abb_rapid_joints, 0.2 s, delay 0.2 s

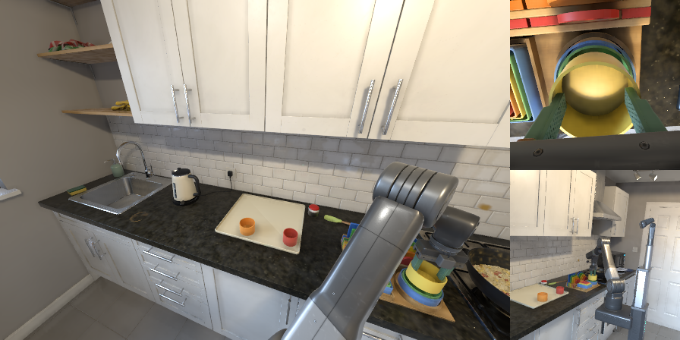R joints 42 48 63 0 69 -38, 473 -453 117, 1 0 -100, -6 -100 0, 66. Torso joints 524. Base. Camera -79 23 691, 88 25 -40, 27 -96 0
MoveAbsJ [41.5,48.3,62.7,0.1,68.6,-38.1], vmax, fine, tool0;
g_MoveTo 66.5;
Set_torso [524.0];
Set_base [0.0,0.0,0.0];

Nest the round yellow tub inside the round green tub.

MoveAbsJ [41.7,50.6,64.4,0.5,64.3,-38.4], vmax, fine, tool0;
g_MoveTo 69.2;
